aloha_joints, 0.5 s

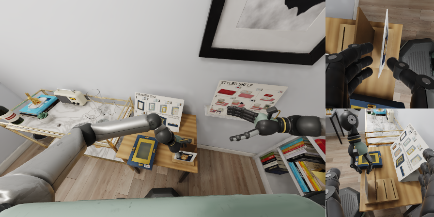R joints -36 62 45 116 -67 43 125, 399 -326 428, 30 89 -34, 95 -30 7, 126, tips 0 -75 145, 23 74 147, 0 74 147, -23 74 147. L joints 55 17 -83 106 -63 -30 150, 380 -124 187, 4 -47 -88, -98 15 -12, 22, tips 0 20 145, 23 -19 147, 0 -19 147, -23 -18 146. Torso joints 907. Base. Camera 132 -5 843, 66 -2 -75, -3 -100 0
[0.956, 0.300, -1.441, 1.845, -1.101, -0.527, 2.618, 0.17, 0.000, 0.020, 0.145, 0.023, -0.019, 0.147, 0.000, -0.019, 0.147, -0.023, -0.018, 0.146, -0.622, 1.085, 0.791, 2.026, -1.171, 0.750, 2.183, 1.00, 0.000, -0.075, 0.145, 0.023, 0.074, 0.147, 0.000, 0.074, 0.147, -0.023, 0.074, 0.147, 0.907, 0.000, 0.000, 0.000]

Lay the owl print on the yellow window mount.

[0.917, 0.281, -1.462, 1.786, -1.034, -0.543, 2.544, 0.06, 0.000, 0.014, 0.143, 0.023, -0.013, 0.146, 0.000, -0.013, 0.146, -0.023, -0.014, 0.146, -0.622, 1.086, 0.791, 2.024, -1.171, 0.751, 2.182, 1.00, 0.000, -0.075, 0.145, 0.023, 0.074, 0.147, 0.000, 0.074, 0.147, -0.023, 0.074, 0.147, 0.907, 0.000, 0.000, 0.000]
